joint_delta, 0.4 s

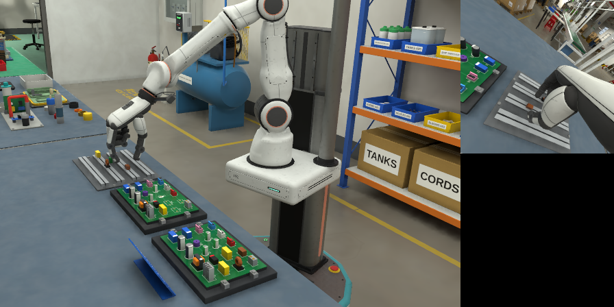R joints 43 -1 130 37 23 -64, 471 -286 60, 2 0 -100, 93 -37 2, 25, tips 21 34 177, 21 100 178, 9 62 105, -14 57 94, -30 55 85. Torso joints 360. Base. Camera 1355 882 605, -72 -60 -35, -64 76 3

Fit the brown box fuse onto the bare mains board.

R500510505534490465494t500505500i500496500m500501500r500500500l500500500
